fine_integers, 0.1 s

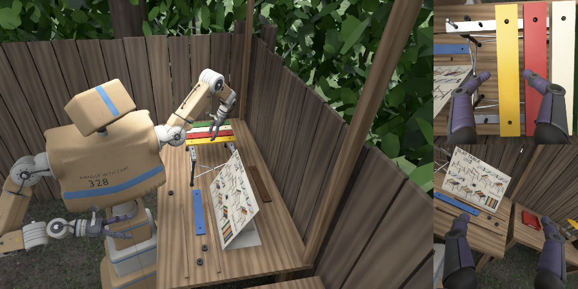R 273 3 292, 23 95 -22, 91 -13 39, 126, tips 0 -74 146, 0 74 147. L -192 562 254, -11 -39 -92, -96 28 0, 59, tips 0 40 147, 0 -36 147. Base. Camera 980 22 1151, -72 35 -60, 44 90 1
27311,290,29208,-13477,-16005,-15034,12610,0,-7438,14612,0,7365,14673,-19177,56239,25385,16778,-22303,3567,5880,0,3956,14667,0,-3583,14666,0,0,0

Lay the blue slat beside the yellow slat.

27325,240,29203,-13482,-16010,-15023,12610,0,-7437,14613,0,7361,14675,-16288,54130,27164,16475,-22300,3657,5599,0,3595,14567,0,-3620,14670,-6,18,-6
